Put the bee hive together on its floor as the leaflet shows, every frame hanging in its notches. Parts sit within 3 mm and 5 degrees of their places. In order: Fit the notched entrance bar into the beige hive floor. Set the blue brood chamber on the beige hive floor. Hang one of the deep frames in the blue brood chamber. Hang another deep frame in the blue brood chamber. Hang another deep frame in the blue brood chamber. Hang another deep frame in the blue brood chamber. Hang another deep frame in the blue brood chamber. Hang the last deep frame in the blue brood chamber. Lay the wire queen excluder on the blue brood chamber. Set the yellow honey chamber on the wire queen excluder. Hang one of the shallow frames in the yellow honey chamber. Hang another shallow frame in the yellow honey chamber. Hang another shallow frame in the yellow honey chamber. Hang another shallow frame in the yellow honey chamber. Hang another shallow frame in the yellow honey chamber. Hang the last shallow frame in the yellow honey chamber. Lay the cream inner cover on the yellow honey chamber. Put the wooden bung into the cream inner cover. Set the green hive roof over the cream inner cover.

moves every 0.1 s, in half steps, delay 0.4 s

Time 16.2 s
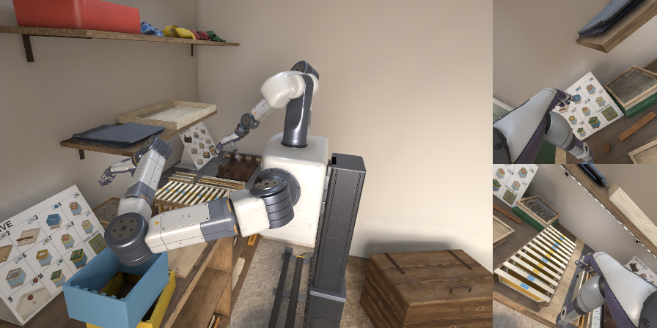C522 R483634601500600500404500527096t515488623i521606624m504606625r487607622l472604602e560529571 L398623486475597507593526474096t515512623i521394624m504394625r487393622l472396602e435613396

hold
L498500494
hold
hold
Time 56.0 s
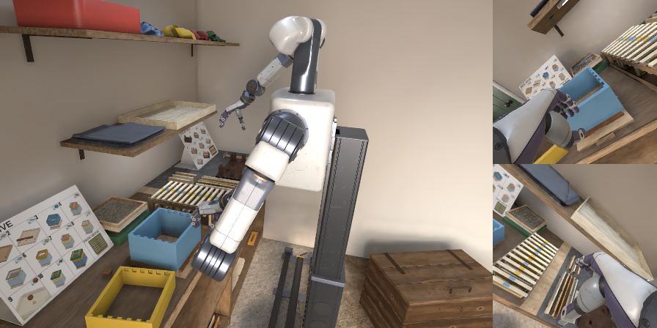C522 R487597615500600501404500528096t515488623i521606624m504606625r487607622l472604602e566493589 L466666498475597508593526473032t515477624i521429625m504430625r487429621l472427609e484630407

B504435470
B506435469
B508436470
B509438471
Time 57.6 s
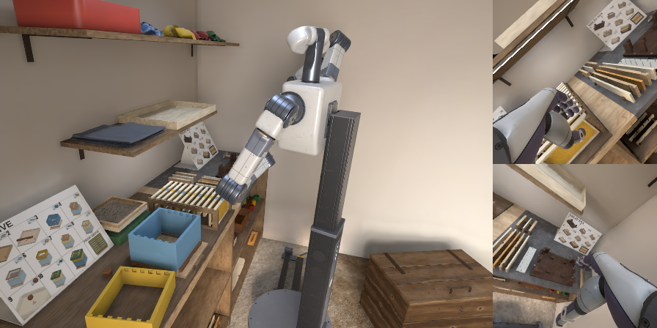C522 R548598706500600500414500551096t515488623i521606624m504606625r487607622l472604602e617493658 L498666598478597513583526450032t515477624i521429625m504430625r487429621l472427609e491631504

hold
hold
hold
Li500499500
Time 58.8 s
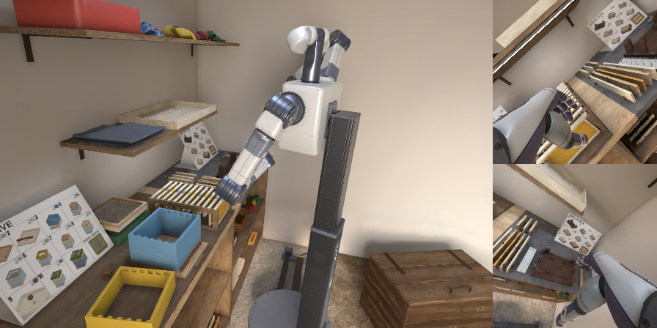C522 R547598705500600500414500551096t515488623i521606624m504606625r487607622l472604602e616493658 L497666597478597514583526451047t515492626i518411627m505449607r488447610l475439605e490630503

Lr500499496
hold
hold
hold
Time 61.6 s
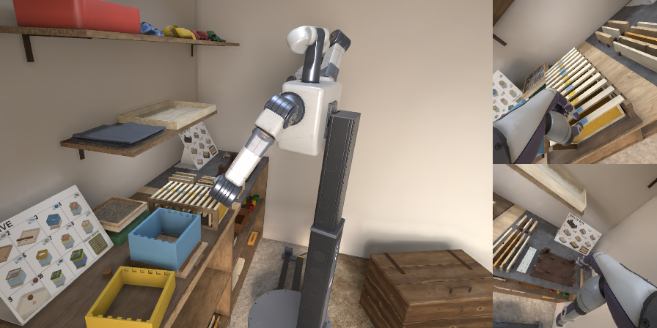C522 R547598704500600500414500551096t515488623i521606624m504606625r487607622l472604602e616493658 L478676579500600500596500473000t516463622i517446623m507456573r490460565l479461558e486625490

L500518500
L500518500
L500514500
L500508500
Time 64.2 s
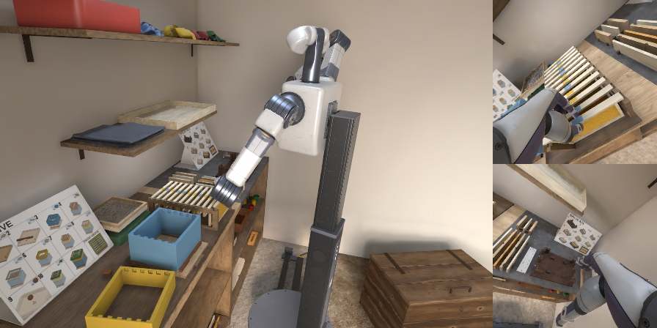C522 R547598704500600500414500551096t515488623i521606624m504606625r487607622l472604602e616493658 L478677580501600500596499473002t515466624i516442626m507456566r490459559l479460553e487626490

L479438483
R502500499 L461444467
L441452450
L431464440
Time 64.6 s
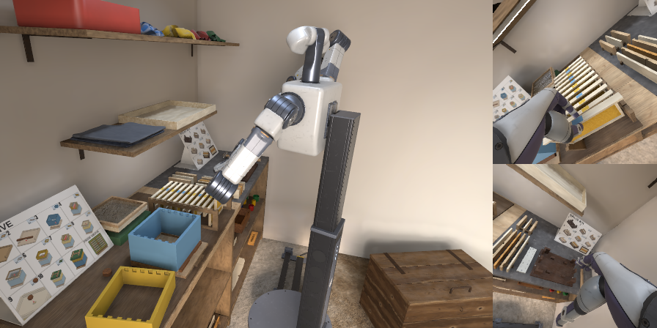C522 R547598704500600500414500551096t515488623i521606624m504606625r487607622l472604602e616493658 L478658579501600500596499473002t515466624i516442626m507456564r490459558l478459552e482623493

L423476433e481436416
L420482430
L422486429
L425490429
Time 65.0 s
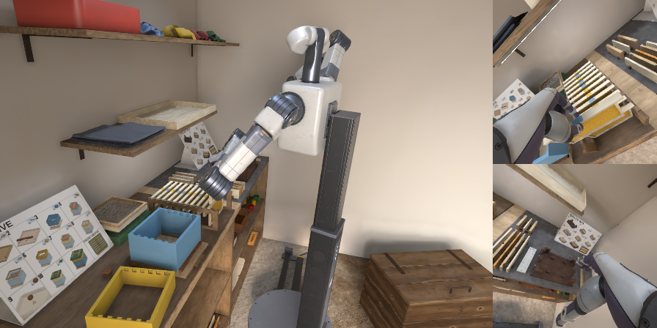C522 R547598705500600500414500551096t515488623i521606624m504606625r487607622l472604602e616493658 L470646573501600500596499473002t515466624i516442626m507456564r490459558l478459552e477617487

L426492428
L425492426500500500500
L425494426
L424496425
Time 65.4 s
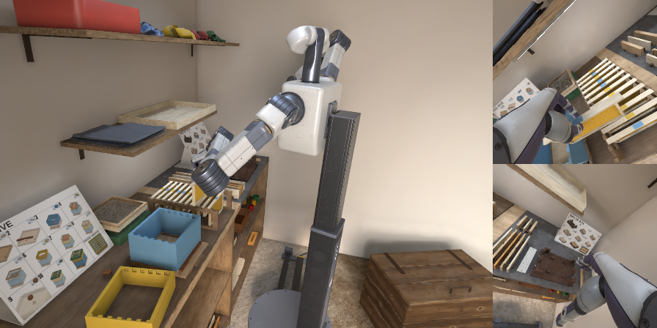C522 R547598704500600500414500551096t515488623i521606624m504606625r487607622l472604602e616493658 L453641558501600499596499473002t515466624i516442626m507456564r490459558l478459552e475602468

L425498424
L427498425
L427502422
L428504424501502502500
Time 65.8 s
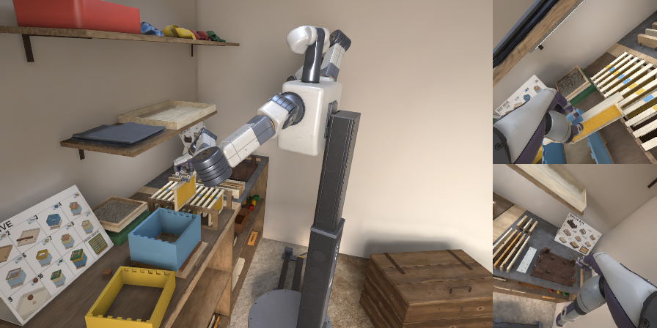C522 R547598704500600500414500551096t515488623i521606624m504606625r487607622l472604602e616493658 L437640542501600499596499473002t515466624i516442626m507456564r490459558l478459552e477587454

L436510434
L446514443
L462514461t502492498r500499499
L479512476
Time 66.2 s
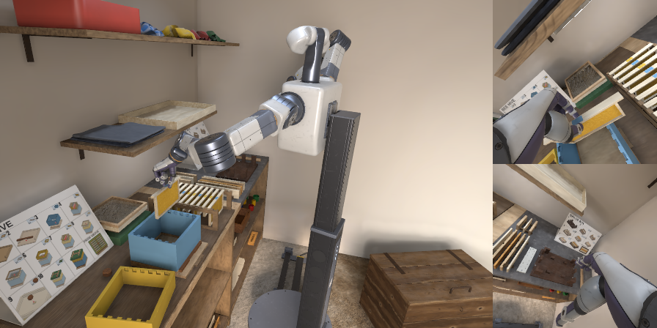C522 R547598704500600500414500551096t515488623i521606624m504606625r487607622l472604602e616493658 L422640526501600499596499473002t515466624i516442626m507456564r490459558l478459552e480573446

L491506489
L498502497
hold
hold
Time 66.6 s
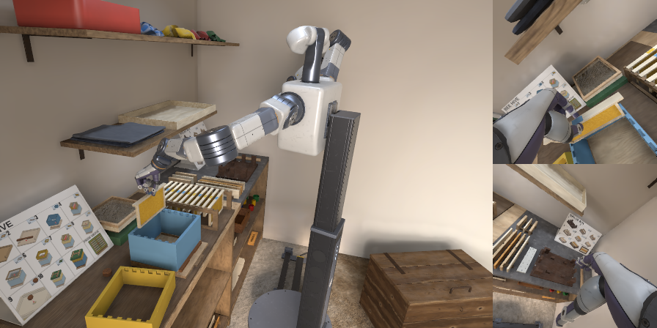C522 R547598704500600500414500551096t515488623i521606624m504606625r487607622l472604602e616493658 L410642513501600500596499472002t515466624i516442626m507456564r490458558l478459552e482568444

hold
hold
L501510502
L501522502
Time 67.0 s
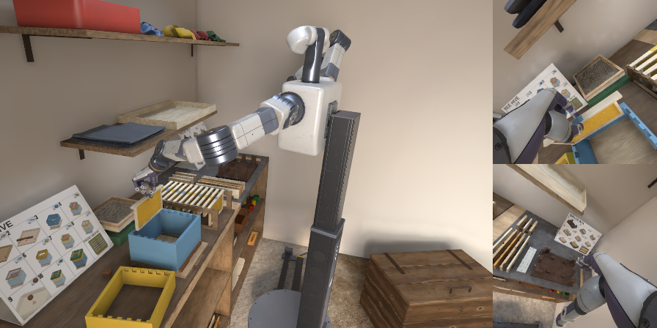C522 R547598704500600500414500551096t515488623i521606624m504606625r487607622l472604602e616493658 L409643512501600500596499472002t515466624i516442626m507456564r490458557l478459552e482568444

L503544500500502500500
L502564499
L500578500e495540514
L500582500
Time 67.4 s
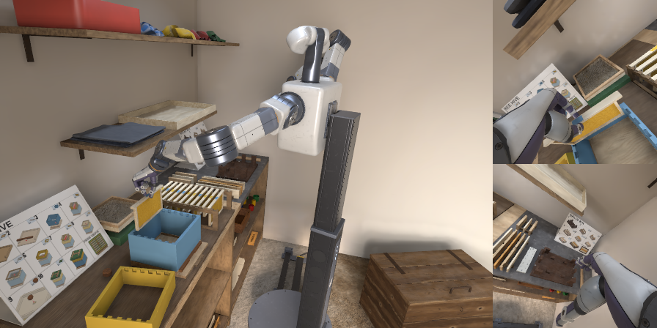C522 R547598704500600500414500551096t515488623i521606624m504606625r487607622l472604602e616493658 L409644512501600500596499472002t515466624i516442626m507456564r490458557l478459552e481569444

L500568500
L503548500498500501500
L500530500497500502500
L501518502494500502500
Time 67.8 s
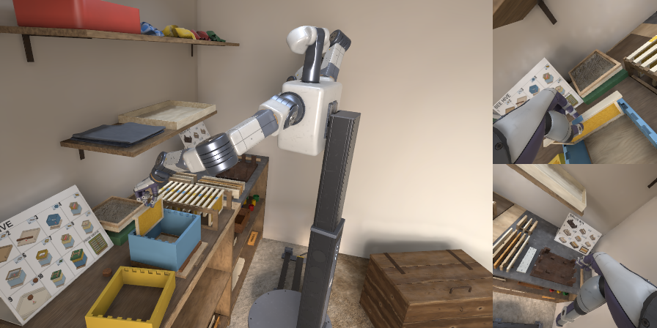C522 R547598704500600500414500551096t515488623i521606624m504606625r487607622l472604602e616493658 L409657512501600500596499471002t515466624i516442626m507456564r490458557l478459552e481576446

L500508500
hold
hold
hold
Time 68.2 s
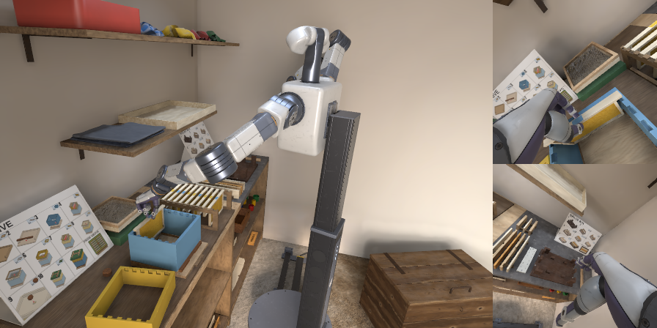C522 R547598704500600500414500551096t515488623i521606624m504606625r487607622l472604602e616493658 L409668512500600499596499471002t515466624i516442626m507456564r490458557l478459552e481583449

L503500500498500501500
L503502500496500501500t500493498
L501504502494500502500
L498504501
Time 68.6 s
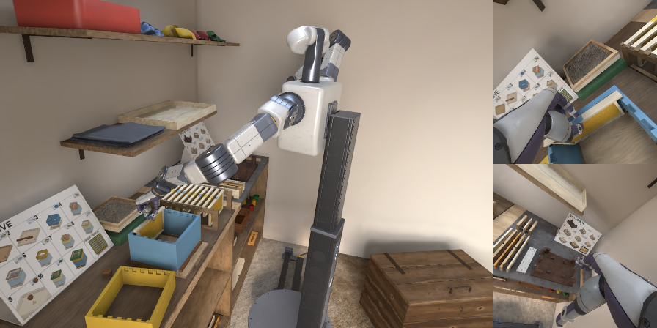C522 R547598704500600500414500551096t515488623i521606624m504606625r487607622l472604602e616493658 L409669512500600497596499471002t515466624i516442626m507456564r490458557l478459552e481584449

hold
L500502500498500501500
R500500500
hold
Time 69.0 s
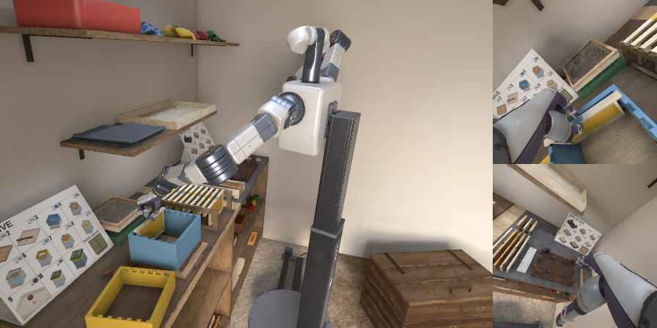C522 R547598704500600500414500551096t515488623i521606624m504606625r487607622l472604602e616493658 L409670512499600494596499471002t515466624i516442626m507456564r490458557l478459552e481585450

Lt500494498i501506498
Lt500498499i500502499
Lt500501500i500499500
Lt500503500i499497500
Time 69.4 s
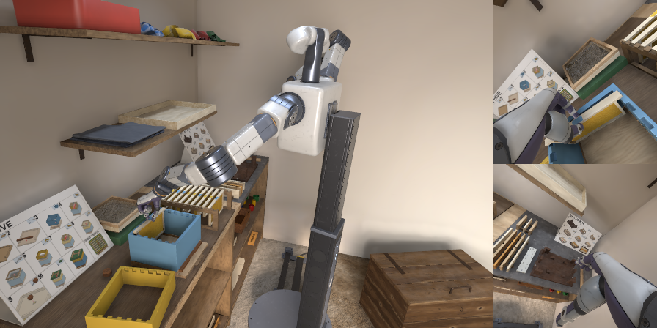C522 R547598704500600500414500551096t515488623i521606624m504606625r487607622l472604602e616493658 L409670512498600493596500471002t515466624i516442626m507456564r490458557l478459552e481586450

Lt500503500i499497500
hold
Lt501500500i500498500
Li500498500
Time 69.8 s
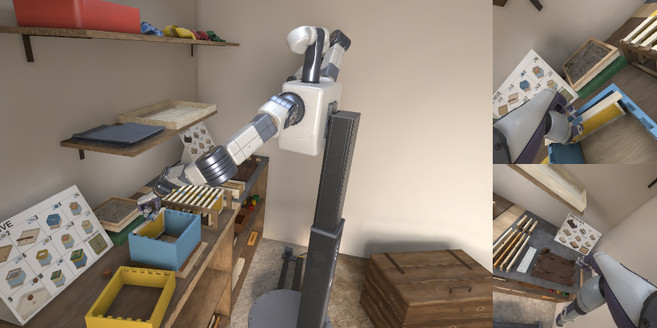C522 R547598704500600500414500551096t515488623i521606624m504606625r487607622l472604602e616493658 L409670512498600493596500471004t515467624i516440626m507456564r490458557l478459552e481586450

Lt500499500
Li500498500
hold
Li499497501
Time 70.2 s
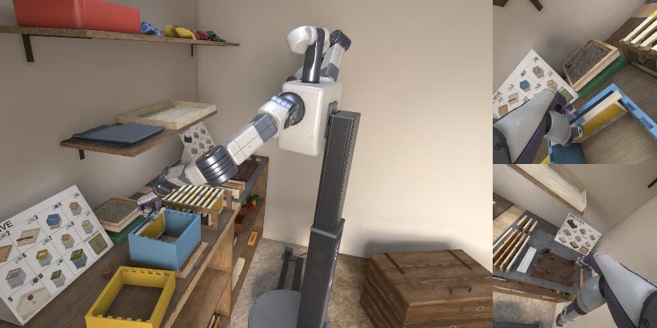C522 R547598704500600500414500551096t515488623i521606624m504606625r487607622l472604602e616493658 L409670512498600493596500471007t515470624i515439626m507456564r490458557l478459552e481586450

hold
L500498500t500502500i499497500
L500492500i499497500
L501484504m500500502r500500502l500500502
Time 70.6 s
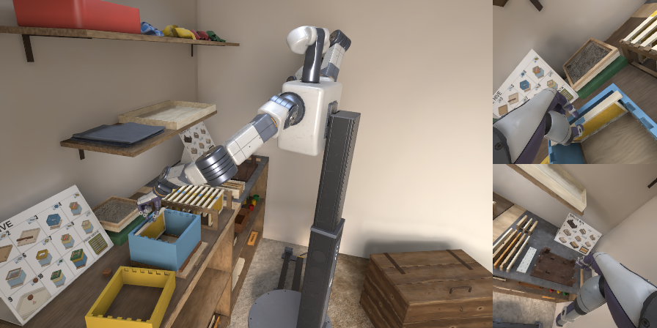C522 R547598704500600500414500551096t515488623i521606624m504606625r487607622l472604602e616493658 L409670512498600493596500471007t515469624i516438625m507456564r490458557l478459552e481586450

L506482521502500499500i500501500m500500504l500500503
L512488539503500498500r500502506l500501503
L521492560506498498500m500502505l500500503
L524494570509498498500m499500506r500500503l500500502
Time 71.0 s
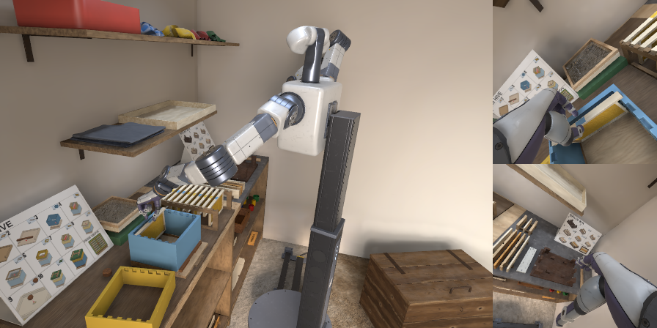C522 R547598704500600500414500551096t515488623i521606624m504606625r487607622l472604602e616493658 L409669513498600493596500471010t515470624i515434626m507456564r490458557l478459552e481585450

L521500562509498498500r500500502l500500502
L516506546m499499504r500500502
L507516522502500499500m500500502r500500502
L502522509r500500502l501500501
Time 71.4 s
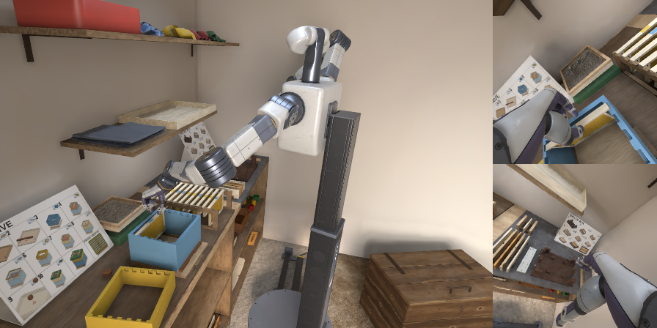C522 R547598704500600500414500551096t515488623i521606624m504606625r487607622l472604602e616493658 L413666522499600496596500472009t515471624i515435626m507457569r490460563l478460556e480588451

L498518501
L496508501
L493500501l500501501
L492496503
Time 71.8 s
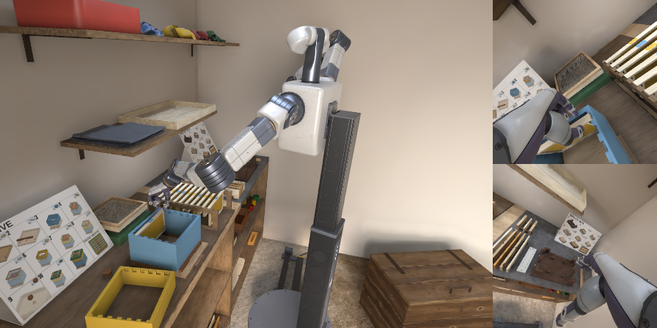C522 R547598704500600500414500551096t515488623i521606624m504606625r487607622l472604602e616493658 L415668531500600500596500472009t515471624i515435626m506457574r490459565l478460558e479594455

L495490504
L498484501
L499488498
hold
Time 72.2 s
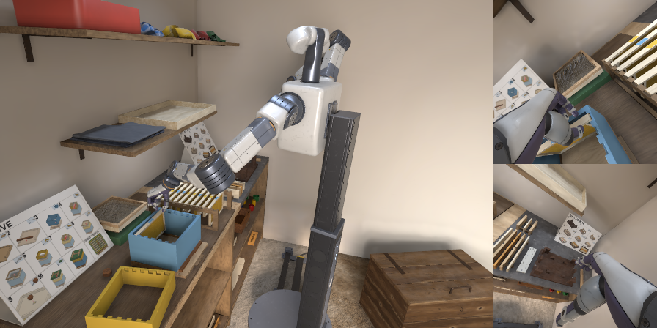C522 R547598704500600500414500551096t515488623i521606624m504606625r487607622l472604602e616493658 L414670531500600500596499472009t515471624i515436626m506457574r490459566l478460559e479595457

hold
L500500500
L500498500
L500490500
